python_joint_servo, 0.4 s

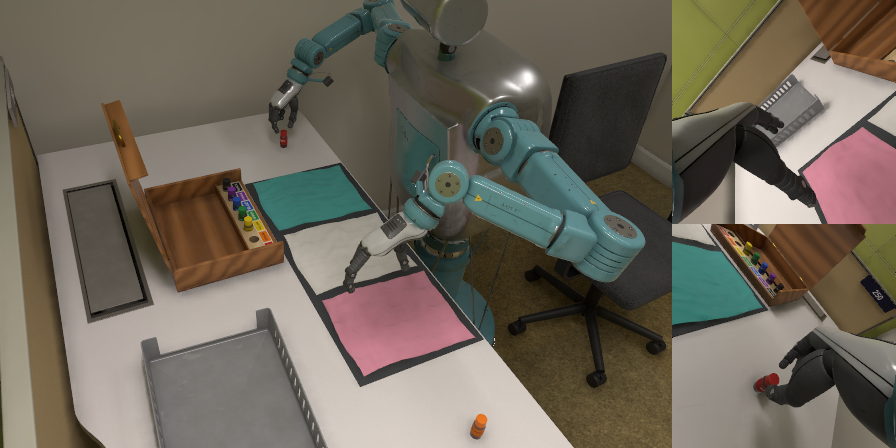R joints 109 117 -114 138 -112 43 -169, 349 -399 69, 0 0 -100, 96 27 0, 19, tips 15 23 124, 15 70 125, 6 44 74. L joints 29 86 -2 135 71 -77 46, 447 350 201, 0 0 -100, -100 0 0, 96, tips 15 12 123, 21 -106 124, 4 -106 125. Torso joints 198. Base. Camera 865 978 955, -35 -68 -65, -91 42 5
right.servo_j([1.905, 2.043, -1.989, 2.406, -1.963, 0.750, -2.955])
right.gripper.move(0.019)
right.move_thumb(0.015, 0.023, 0.124)
right.move_index(0.015, 0.070, 0.125)
right.move_middle(0.006, 0.044, 0.074)
left.servo_j([0.510, 1.500, -0.035, 2.356, 1.233, -1.339, 0.811])
left.gripper.move(0.096)
left.move_thumb(0.015, 0.012, 0.123)
left.move_index(0.021, -0.106, 0.124)
left.move_middle(0.004, -0.106, 0.125)
torso.move(0.198)
base.move(0.000, 0.000, 0.000)

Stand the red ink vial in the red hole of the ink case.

right.servo_j([1.814, 1.996, -2.001, 2.376, -2.043, 0.658, -2.887])
right.gripper.move(0.018)
right.move_thumb(0.015, 0.024, 0.124)
right.move_middle(0.006, 0.044, 0.075)
left.servo_j([0.512, 1.496, -0.040, 2.355, 1.228, -1.341, 0.810])
torso.move(0.199)
